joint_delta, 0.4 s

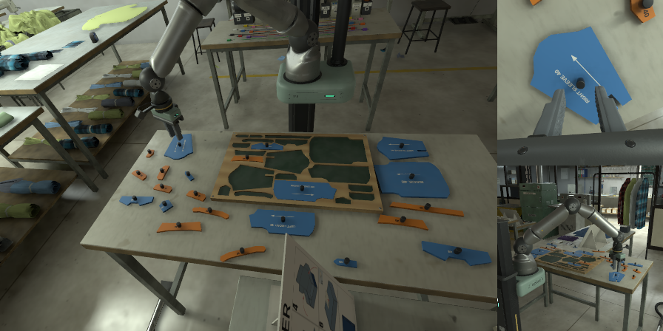R joints 50 46 1 84 -1 50 -24, 429 -455 61, 0 0 -100, -43 -90 0, 33. Torso joints 523. Base. Camera 1103 19 616, -68 -21 -71, -18 98 -12

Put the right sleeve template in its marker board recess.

R500529499501500469499500 B500500500
